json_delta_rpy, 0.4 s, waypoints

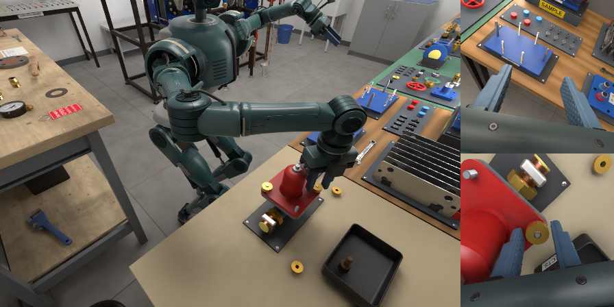R 542 -329 898, 0 1 -100, 79 61 1, 33. L 464 382 1047, 84 0 -55, 0 -100 -1, 60. Base. Camera 503 -777 1354, -31 67 -67, 90 43 1

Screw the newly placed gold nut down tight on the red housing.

{"right": {"position": {"x": 0.1, "y": 0.0, "z": -0.8}, "rotation": {"roll": -0.1, "pitch": -0.1, "yaw": 31.4}, "grip": 0.01}, "left": {"position": {"x": 0.1, "y": -0.1, "z": 0.2}}, "base": {"forward": 0.0, "left": 0.1, "turn_left": 0.0}}
